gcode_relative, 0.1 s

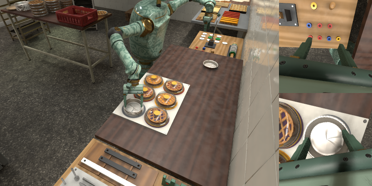R 309 -791 51, 20 -38 -90, -89 -46 -1, 83. L 474 334 139, 9 -1 -100, -17 -99 0, 68. Base. Camera 678 -1430 790, -35 67 -66, 89 46 0

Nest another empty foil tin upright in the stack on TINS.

T1 G91 G1 X-0.7 Y-0.5 Z-0.4 A0.0 B0.0 C0.0 S72.8
